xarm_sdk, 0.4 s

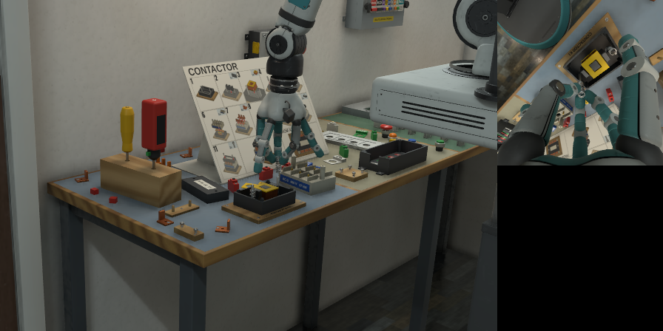R 451 104 110, 0 0 -100, 99 -10 0, 7, tips 0 -11 146, 89 -29 145, 8 10 147, -6 9 146, -97 -31 142. Base. Camera -470 1220 548, 64 -71 -30, -73 -68 4
arm.set_servo_cartesian([451.2, 104.2, 109.7, 179.9, -0.1, 84.1])
arm.set_gripper_position(39)
arm.move_thumb(0.0, -11.5, 146.2)
arm.move_index(89.0, -29.1, 145.4)
arm.move_middle(7.7, 10.3, 146.7)
arm.move_ring(-6.2, 8.6, 146.4)
arm.move_little(-96.6, -31.4, 142.2)
base.move(0.0, 0.0, 0.0)

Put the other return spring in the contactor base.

arm.set_servo_cartesian([450.2, 103.8, 103.4, 179.8, -0.1, 84.2])
arm.set_gripper_position(0)
arm.move_thumb(0.0, -3.7, 141.7)
arm.move_index(89.5, -29.2, 144.9)
arm.move_middle(3.6, 3.2, 142.6)
arm.move_ring(-3.1, 5.3, 144.1)
arm.move_little(-99.5, -32.2, 140.5)
